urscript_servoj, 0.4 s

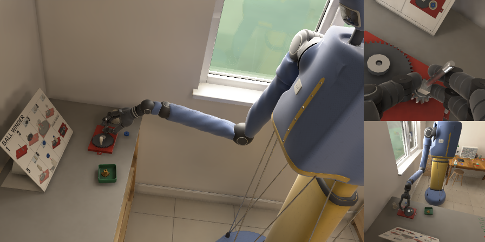R joints 10 7 11 90 -17 -48 75, 916 -400 62, 79 -3 -62, 23 -91 33, 8, tips 0 -15 177, 15 14 177, -15 17 178. Torso joints 885. Base. Camera 724 1002 1237, -11 -78 -61, -99 3 14
servoj([0.1678, 0.1242, 0.2006, 1.5773, -0.2945, -0.8330, 1.3060])
rq_move(242)
set_thumb([0.000, -0.015, 0.177])
set_index([0.015, 0.014, 0.177])
set_middle([-0.015, 0.017, 0.178])
set_torso([0.885])
set_base([0.000, 0.000, 0.0000])

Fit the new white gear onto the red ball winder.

servoj([0.1658, 0.1236, 0.1995, 1.5688, -0.2898, -0.8237, 1.3021])
rq_move(245)
set_thumb([0.000, -0.014, 0.177])
set_middle([-0.015, 0.016, 0.177])
